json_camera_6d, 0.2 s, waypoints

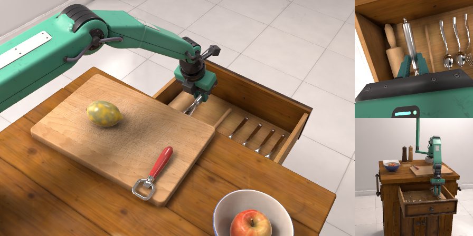R 70 -67 1191, 20 48 86, 83 39 -41, 20. Camera 1607, 8 -69 -72
{"arm": {"position": [0.070, -0.067, 1.191], "rotation": [0.527, -0.789, 0.316, 0.826, 0.388, -0.409], "gripper": 0.020}}

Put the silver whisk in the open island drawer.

{"arm": {"position": [0.056, -0.026, 1.212], "rotation": [0.548, -0.713, 0.438, 0.831, 0.403, -0.383], "gripper": 0.000}}
